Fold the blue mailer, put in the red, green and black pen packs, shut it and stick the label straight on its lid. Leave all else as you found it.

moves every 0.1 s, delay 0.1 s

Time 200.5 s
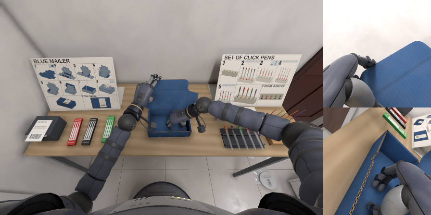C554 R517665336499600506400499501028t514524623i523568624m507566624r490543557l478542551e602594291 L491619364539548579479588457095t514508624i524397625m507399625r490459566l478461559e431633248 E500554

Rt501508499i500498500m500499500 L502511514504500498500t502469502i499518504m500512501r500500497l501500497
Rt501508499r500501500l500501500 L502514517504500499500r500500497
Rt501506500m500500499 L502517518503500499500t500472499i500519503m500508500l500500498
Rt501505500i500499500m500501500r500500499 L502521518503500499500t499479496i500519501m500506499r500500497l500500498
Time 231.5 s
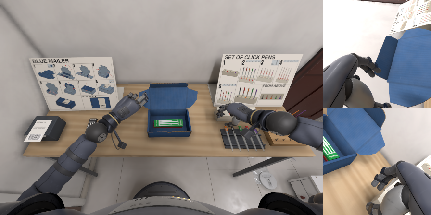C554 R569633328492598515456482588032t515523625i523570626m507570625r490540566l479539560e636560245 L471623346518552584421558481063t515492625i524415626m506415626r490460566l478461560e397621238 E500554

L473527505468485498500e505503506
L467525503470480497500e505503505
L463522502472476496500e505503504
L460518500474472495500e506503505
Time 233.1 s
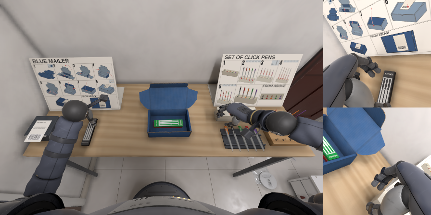C554 R569634328492598516456482588032t515523625i523570626m507570625r490540566l479539560e636560245 L411641333498600498569500427063t515492625i524415626m506415626r490460566l478461560e403624245 E500554

L483495487500477499500e502501504
L486495489500479500500e502500504
L488496490501482500500e502500503
L491497491501485500500e501501502
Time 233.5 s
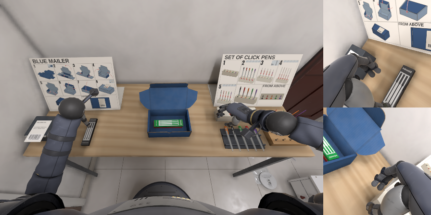C554 R569634328492598516456482588032t515523625i523570626m507570625r490540566l479539560e636560245 L404639328500600499589500455063t515492625i524415626m506415626r490460566l478461560e404625247 E500554

L493498493500489500500e501501502
L495498495500492500500e500500502
L497499497500495500500
hold
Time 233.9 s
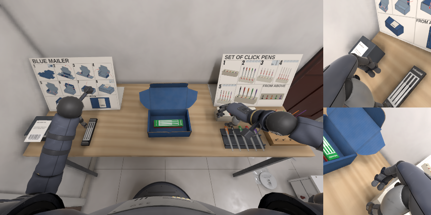C554 R569633328492598515456482588032t515523625i523570626m507570625r490540566l479539560e636560245 L401638325500600500595500469063t515492625i524415626m506415626r490460566l478461560e405625247 E500554

hold
L500515503t500499500i500501500m500501500
L500530507t500496500i499501500m500502499
L499537508t500499500m500501500
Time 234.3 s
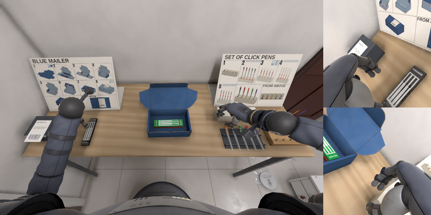C554 R569633328492598516456482588032t515523625i523570626m507570625r490540566l479539560e636560245 L401642326500600500595500470062t515492625i524415626m506415626r490460566l478461560e405625247 E500554

L499536508t500495500i500502500m500503499r500500499l501500499
L500534508t500501500i500501500m500499500r500499500l501500500
L500533507e504501497
L500529504m500499500r500500501
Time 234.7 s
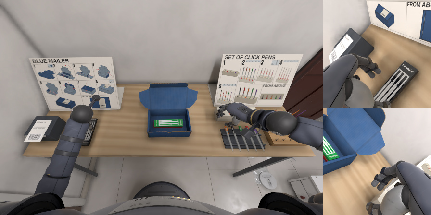C554 R569633328492598516456482588032t515523625i523570626m507570625r490540566l479539560e636560245 L400657330500600499595500470058t515489625i524416626m506417625r490460566l479461559e409627244 E500554

L500523502
L500513501
hold
hold
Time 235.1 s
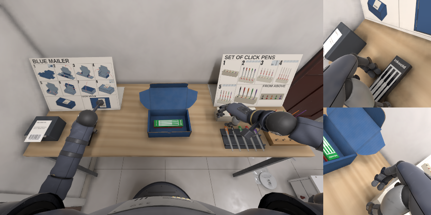C554 R569634328492598516456482588032t515523625i523570626m507570625r490540566l479539560e636560245 L400665330500600500595500470059t515490625i523417626m506416625r490460566l479461560e410628243 E500554

L500500500t500497500i500503500m500504500
Lt500489500i500511500m500512500
Lt500488500i500511500m500512500
Lt500489500i500512500m500512500
Lt500497500i500506500
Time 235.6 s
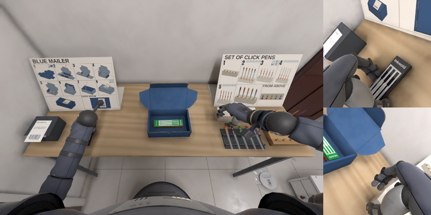C554 R569634328492598516456482588032t515523625i523570626m507570625r490540566l479539560e636560245 L400665331500600500595500470043t515483625i524424626m506426625r490460566l479461560e410628243 E500554

Lt501494499i499505499m500501499r500500499l500500499
Lt502484496i499508497m500503497r500500497l500500498
Lt502477494i499511497m500506497l501500497
Lr500500497
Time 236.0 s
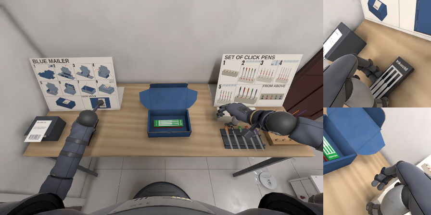C554 R569634328492598516456482588032t515523625i523570626m507570625r490540566l479539560e636560245 L400665331500600500595500470038t515480625i524426626m506430625r490460565l479461559e410628243 E500554

Lt502478494i499515497m500510497r500500497l501499497
Lt503479495i498515497r500500497
Lm499511497r500500497l500500498
Lr500500497l500500498
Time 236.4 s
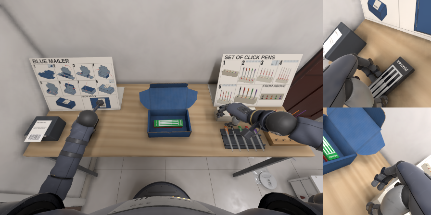C554 R569634328492598516456482588032t515523625i523570626m507570625r490540566l479539560e636560245 L400665330500600500595500470036t514478624i524427625m507430624r490460562l479460555e410628243 E500554

L500498500
L501486500500501500500t503478494m500509497r500499497l500499498
L504473500500502500500
L516467500500506500500
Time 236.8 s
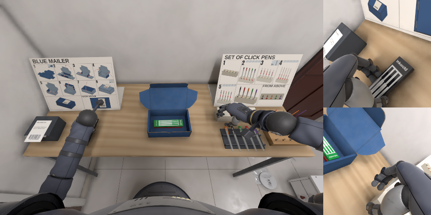C554 R569634328492598515456482588032t515523625i523570626m507570625r490540566l479539560e636560245 L401663330500600500595500469036t515479624i524427625m506431624r490460559l479460553e410628244 E500554

L530469501500511500500r500499499l500499499
L540474502500515500500e500500508
L545478502500517500500
L546481502500518500500r499499499l500499499
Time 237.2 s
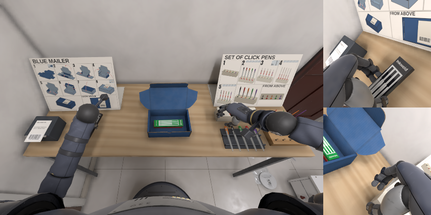C554 R569634328492598515456482588032t515523625i523570626m507570625r490540566l479539560e636560245 L412650331500600500590500456036t515479624i524427625m506431624r490459557l478459552e409627246 E500554

L547484502500518500500
L547486502500518500500
L547489501499518499500
L546492502499518499500e509500513
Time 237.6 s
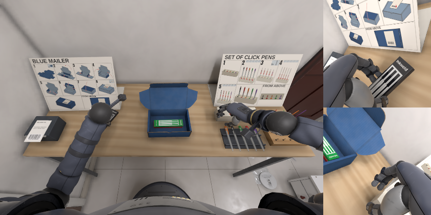C554 R569633328492598516456482588032t515523625i523570626m507570625r490540566l479539560e636560245 L432643332499600501575501434036t515479624i524427625m506431624r490458556l478458551e413628251 E500554

L546495502500518500500e509500512
L546497502500518500500e512501511
L547498501500518499500e514502511
L547500502500518499500
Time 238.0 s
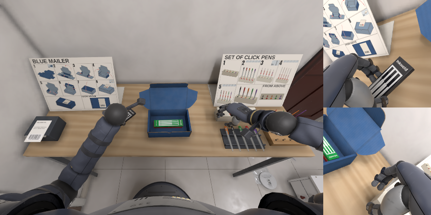C554 R569634328492598516456482588032t515523625i523570626m507570625r490540566l479539560e636560245 L451641332499600500555500416036t515479624i524427625m506431624r490458556l478458551e418628256 E500554

L546501502500518499500
L546502501500518499500
L546503502500518499500t504477494r500499500
L546503502500518500500
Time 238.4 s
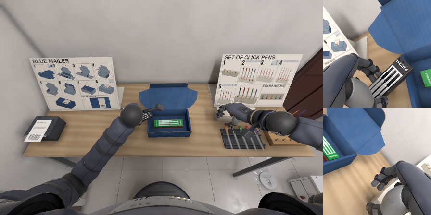C554 R569633328492598515456482588032t515523625i523570626m507570625r490540566l479539560e636560245 L471641333500600500530500405036t515479624i524427625m506431624r490458556l478458551e425629261 E500554

L546503502500518500500e515498514
L546503501500518499500e515497515
L546503502500518499500e517496514
L546502502500518499500
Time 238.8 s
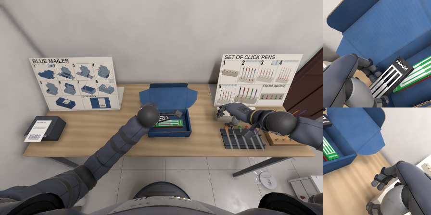C554 R569633328492598515456482588032t515523625i523570626m507570625r490540566l479539560e636560245 L491642334499600500504500400036t516479624i524427625m506431624r490457556l478458551e432628267 E500554

L543502501500517499500
L527502501500510500500
L510501500
L500499500501500499500
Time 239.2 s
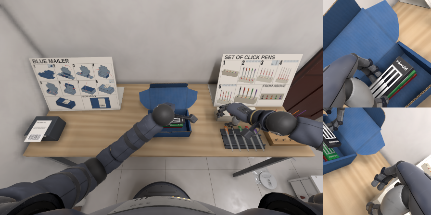C554 R569634328492598516456482588032t515523625i523570626m507570625r490540566l479539560e635560245 L508643334499600499482499402036t516479624i524427625m506431624r490457556l478458551e440626272 E500554

hold
hold
hold
hold
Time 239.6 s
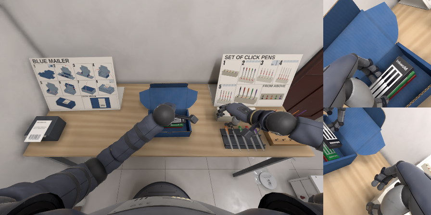C554 R569633328492598516456482588032t515523625i523570626m507570625r490540566l479539560e636560245 L508643334500600500482500402036t516479624i524427625m506431624r490457556l478458551e440626272 E500554

L499514509
L498528516500501500500
L499531513
L499526506
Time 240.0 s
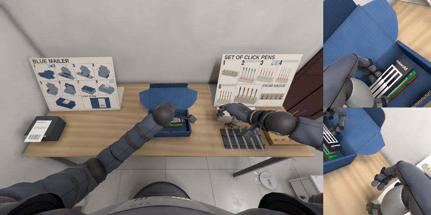C554 R569634328492598516456482588032t515523625i523570626m507570625r490540566l479539560e636560245 L508649338500600500481500402036t516479624i524427625m506431624r490457556l478458551e439627272 E500554

L500520502
L500514500t502483496i499511498m500506498
L500507500t501494499i500504499m500502499
Lt500501500i500499500m500499500
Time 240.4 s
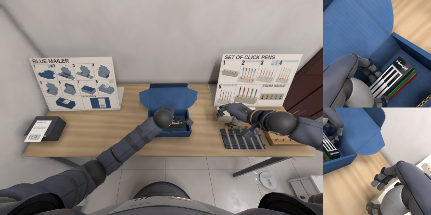C554 R569634328492598516456482588032t515523625i523570626m507570625r490540566l479539560e636560245 L508658339500600500481500402036t516479624i524427625m506431624r490457556l478458551e438627270 E500554

Lt500502500i500498500m500498500
Lt500503500i500497500m500497500
Lt500503500i500497500m500497500
Lm500497500
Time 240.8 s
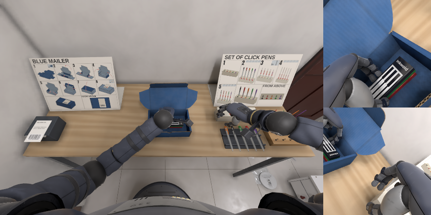C554 R569634328492598516456482588032t515523625i523570626m507570625r490540566l479539560e636560245 L508659339500600500481500402042t515483624i524424625m507428624r490457556l478458551e438627269 E500554

Lt500501500i500499500m500497500r500502502l500501501
Lm500497501r500501504l501502505
Ll500502504
Lr500501507l501502504
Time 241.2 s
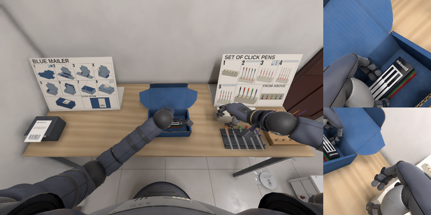C554 R569634328492598515456482588032t515523625i523570626m507570625r490540566l479539560e636560245 L508658339500600500481500402046t515484624i524423625m507424625r490459559l478460554e438627269 E500554

Lm500499500r500501505l501501504
Lr500501505l501500504
R499500502499501500500t500502500i500499500m500499500 L499496499
R495497513494505503500t500507499i500496499m500497499r500500499l500500499 L498478499l500500502e499497508
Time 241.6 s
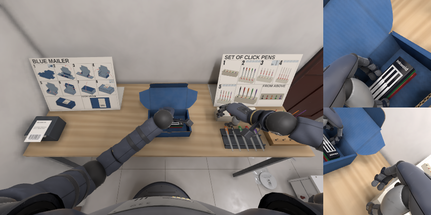C554 R569634328492598515457483588032t515523625i523570626m507570625r490540566l479539560e636560245 L508658339500600500481500402047t515484624i524423625m507423625r490460565l479461558e438627269 E500554

R490494525489508505500t500502500i500499500m500499500r501500500l501500500 L495458499499499499500t500496500i500504500m500504500e499494513
R487493531486509506500i500499500m500499500r501500500l500500501 L482453499497498497500t500495500i500505500m500505500e487491517
R486493531486509507500r500500501l500500501 L468459496495497496500i500505500m500505500e467486520
R486493530486510507500r499500500 L458466493494496495500t500496500i500505500m500505500e457485516
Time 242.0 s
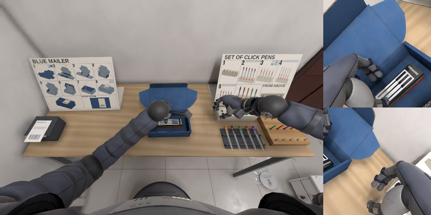C554 R564631337485599500468495595027t515526625i524568626m507568625r491540566l479539560e633567254 L503642338503600498483499401039t515481624i524427625m507427625r490460566l479461560e435625274 E500554

R487492530486510507500 L454469492493496494500t500496500i500505500m500505500e461488505
R487493530486510507500 L452470493492496493500e467492498
R488493530487510506500 L453471496491495493500t500496500
R488494531487510506500 L453474503490494492500t500496499i499503499m500503499l500500499
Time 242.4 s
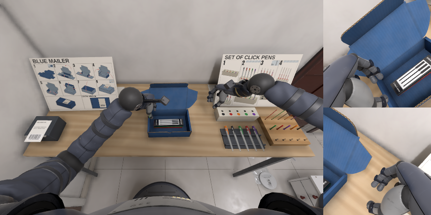C554 R559628350473595483482512598027t515526625i523568625m507568625r490540566l479539560e627574269 L484629335513599489489491401030t516477624i524432625m507432625r490460566l479461560e420620277 E500554

R488494531486510507500e478505534 L455476512489493490500t499498500i499500500m499500500l501500500
R487494530486509507500e477501534 L462483524488493489500t500496499i500502499m500502499l500500499
R487493530487509506500e475502532 L472491536488492488500t500500501i500499501m500499501l501500500
R488494530487510506500e473502531 L484500547488492488500
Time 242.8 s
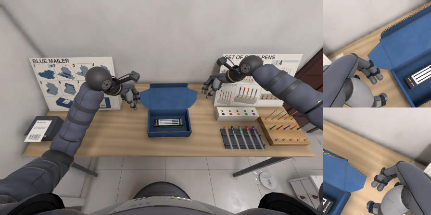C554 R553625362461586469493531595027t515526625i523568625m507568625r490540566l479539560e618577283 L468620342529593476496476403025t515473624i523434625m506433625r490460566l479461559e412617278 E500554

R490495528487509506500 L493506553488492489500
R494497518492506504500 L498509555489492490500t500501500
L499510551490492490500
L500506531
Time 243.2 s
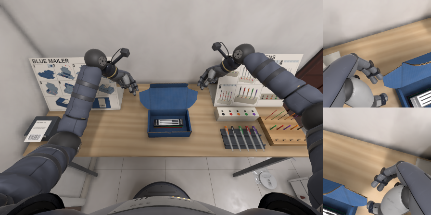C555 R549623371451578461500545589027t515526625i523568625m507568625r490540566l479539560e607578294 L465622363547581464501459409027t515474625i523432626m506432626r490460566l479461559e417610289 E500554

L500502510499498498500
hold
hold
L500501500
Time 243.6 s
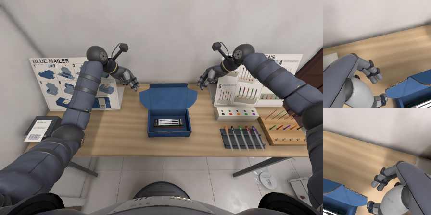C554 R549623371451578461500544590027t515526625i523568625m507568625r490540566l479539560e607578295 L465623369551577463502456410027t515474624i523432626m506432626r490460566l479461559e420607294 E500554

hold
R500500500
L500501501
hold
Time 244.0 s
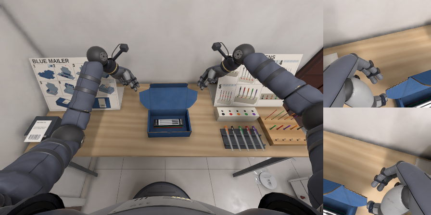C554 R549623371451578461500544590027t515526625i523568625m507568625r490540566l479539560e607578294 L465623369551578463502456410027t515474624i523432626m506432626r490460566l479461559e420607294 E500554

hold
hold
R494509495t500504500i500498500m500499500l500500499 L506509495t500496499i500503499m500502499
R488518489500501500500t501508498i500496499m500497499r500500498l500500498 L512518491500500501500t500492498i500505498m500505498r500500498l500500498
R485523486500502499500t500503500i500499500m500499500r501500500l501500500 L515523489t500497499i500502499m500502499r501500500l499500500
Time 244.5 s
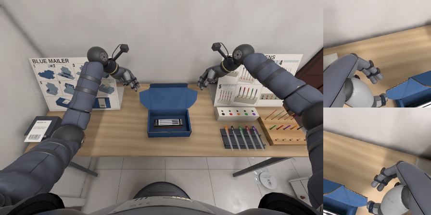C554 R548624370451578462500544590026t515527625i523568625m507568625r490540566l478539560e607578294 L466625369551578463502456410026t515474624i523433626m506433626r490460566l479461559e421608293 E500554

R486521488500502499500t500499500i500499500m500499500 L514520491t500496499i500502499m500502499r500500499l500500499
R491514493r500500501 L509513494t501494499i500503500m500503499r500500497l500500498
L503505498t501492498i500504499l501499497
Rt500499500 Li500503500r500500497
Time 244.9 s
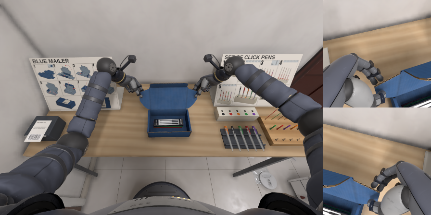C554 R542633366451579462503544590022t515529624i523565625m507566625r491540566l479539560e607582292 L472633365551578463503456410016t516467623i523437624m506436624r490460564l479461558e423613289 E500554

Rt500504500i500496500m500496500 Lt499503502i500500501m500501502r500500503l500500503
Rt500505500i500495500m500495500 Lt499508503i500500502m500501502
Ri500495500 Li500502501m500502501
Rt500504500i500495500m500495500 Li500504500m500505500
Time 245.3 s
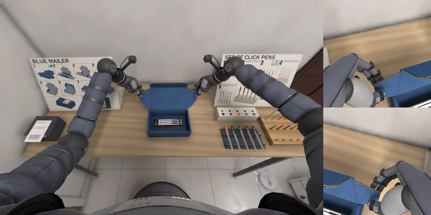C554 R542633366451579462503544590017t515531624i524562625m507563625r490540566l479539560e607582292 L472633365551578463503456410013t515467624i523439625m506439625r490460565l479461559e423613289 E500554

R500500499t500504500i500495500m500495500 Li500506500m500505500
Rt500504500i500495500m500495500 Li500505500m500505500
Rt500504500i500495500m500495500 Li500505500m500505500
Rt500505500i500495500m500495500 Li500506500m500505500
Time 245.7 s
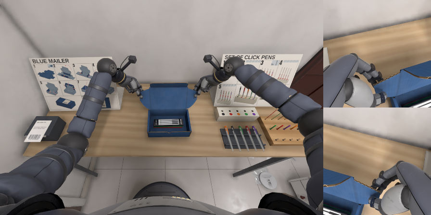C554 R542633366451579462503544590006t515536624i524556626m507557625r490540566l479539560e607582292 L472633365551578463503456410012t515471625i523444626m506444625r490460566l478461560e423613289 E500554

Ri500495500m500495500 Lt500494499i500502499m500501499
Rt500506498i499497499m500498499 Lt501481495i498507497m499506497r500500498l501500498
Rt502519492i498491496m499492495r500500498l500500498 Lt503469488i497512493m499512493r500500497
Rt504532484i496486493m498487492r500500497l500500497 Lt504467484i496516492m499515491r500500497l501500497
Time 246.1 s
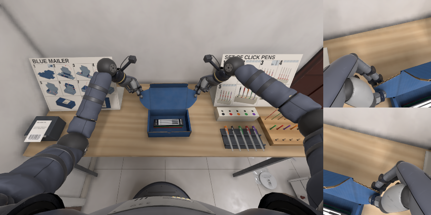C554 R542633366451579462503544590000t515538625i524552626m507553626r490540566l479539560e607582292 L472633365551578463503456410002t515465624i523449625m506448624r490460565l479461559e423613289 E500554

Rt504534481i496483491m498484490 Li496516492m498515491r500500497
Ri496483491r500500497l501500497 Li495516492r500500497l501500498
Rt506533482i497482491r500500497 Lr500500497l500500498
Rm499484491l501501498 Lr500500497l500500498
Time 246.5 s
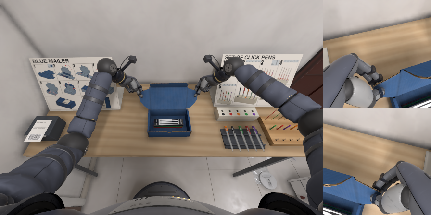C554 R542633366451579462502544590000t514541623i521552625m506553625r490540563l479539557e607582292 L472633365551578463503456410000t516462623i524450624m506450624r490460562l479461556e423613289 E500554

Rt505532483r500500497l500500498 Ll500500498
Lr500499497l500499498
Ri495483492r500501497l500500498
R500499500 L500499499
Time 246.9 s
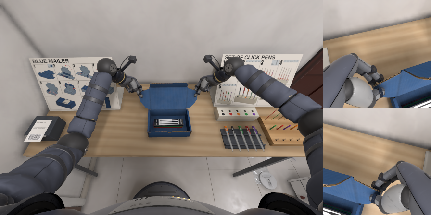C554 R542633366451579462503544590000t515541624i524552625m507553625r490540560l479539554e607582292 L472633365551578463503456410000t516462623i525450624m506450624r490460559l479460553e423613289 E500554

R500498500 L499498499r499499499l500499498
Ri493484492r500501498l500501498
hold
L500500500i494516492r500498499l500499499
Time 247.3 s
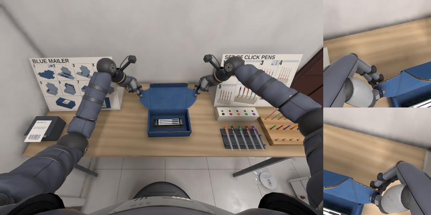C554 R542633366451579462503544590000t516540624i526551625m507553625r490541557l479540552e607582292 L471632365551578463503456410000t516462623i525451624m506450624r490459557l478459551e422613289 E500554

Ri496482491r499502499l500501499
hold
R501500499500503499500 L500499499500497501500
R500498496500509496500 L500498496500491504500
